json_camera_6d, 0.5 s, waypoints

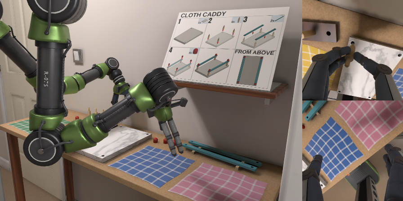R 59 123 863, 24 85 46, 27 40 -88, 126, tips 0 -75 146, 12 74 147, -12 74 147. L -158 50 1376, -4 97 26, 89 16 -43, 5, tips 0 9 144, 12 -12 146, -12 -14 146. Base. Camera 501, 1 -97 -24
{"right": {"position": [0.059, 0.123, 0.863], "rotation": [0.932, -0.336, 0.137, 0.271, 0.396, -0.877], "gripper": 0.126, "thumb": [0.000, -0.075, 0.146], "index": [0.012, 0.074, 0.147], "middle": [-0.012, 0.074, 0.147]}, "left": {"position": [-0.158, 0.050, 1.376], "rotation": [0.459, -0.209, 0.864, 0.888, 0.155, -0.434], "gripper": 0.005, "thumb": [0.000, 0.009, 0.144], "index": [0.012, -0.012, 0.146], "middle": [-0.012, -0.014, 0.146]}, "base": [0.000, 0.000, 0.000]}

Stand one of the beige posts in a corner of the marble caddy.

{"right": {"position": [0.059, 0.124, 0.862], "rotation": [0.932, -0.336, 0.137, 0.272, 0.396, -0.877], "gripper": 0.126, "thumb": [0.000, -0.075, 0.146], "index": [0.012, 0.074, 0.147], "middle": [-0.012, 0.074, 0.147]}, "left": {"position": [-0.034, 0.080, 1.288], "rotation": [0.507, -0.180, 0.843, 0.853, 0.244, -0.461], "gripper": 0.000, "thumb": [0.000, -0.013, 0.132], "index": [0.012, 0.006, 0.137], "middle": [-0.012, 0.009, 0.135]}, "base": [0.000, 0.000, 0.000]}
